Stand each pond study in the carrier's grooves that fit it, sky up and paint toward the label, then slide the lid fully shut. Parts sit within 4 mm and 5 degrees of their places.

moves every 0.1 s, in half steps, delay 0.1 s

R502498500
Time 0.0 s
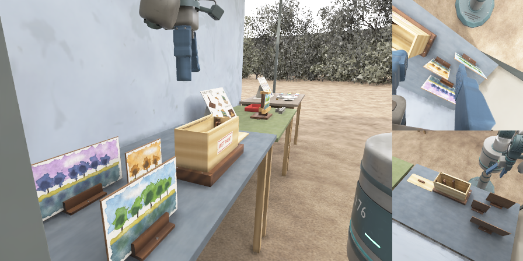C514 R492501382500600500482500402090e573396353

B503496500
B509487500
R500498502 B518475501
B526465501
B532457501
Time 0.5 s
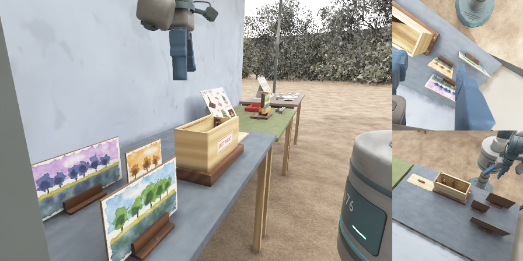C514 R488501389500600500483500402090e570397359

B534454501
B534454501
B530459500
B525466500
B517477500
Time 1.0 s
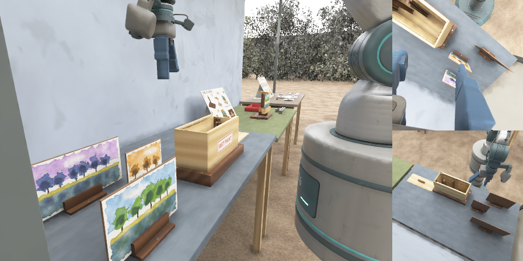C514 R475501416500600500483500401090e557396384

B508489500
hold
hold
hold
hold
